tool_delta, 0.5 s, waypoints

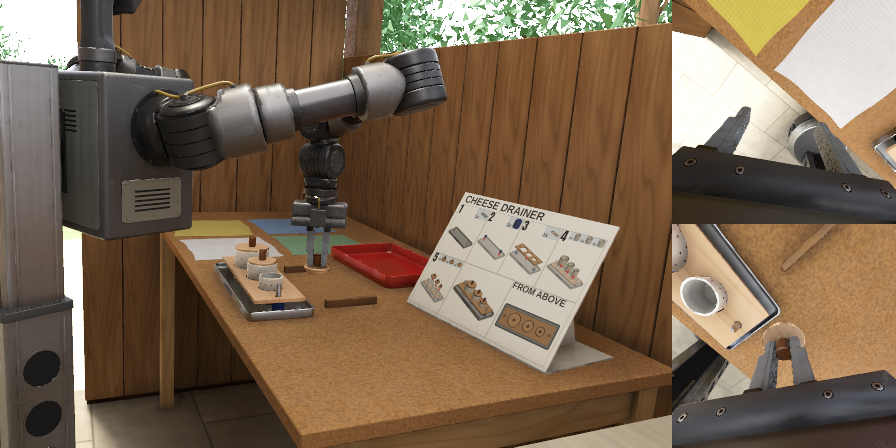R -20 323 1244, 0 100 -1, 100 0 -5, 17. L -471 256 1861, 0 100 0, 79 0 -61, 80. Base. Camera 458, 1 19 98, 100 -6 0

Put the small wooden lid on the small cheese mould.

R562411503500501500494 L500500500500499499500 B500500500
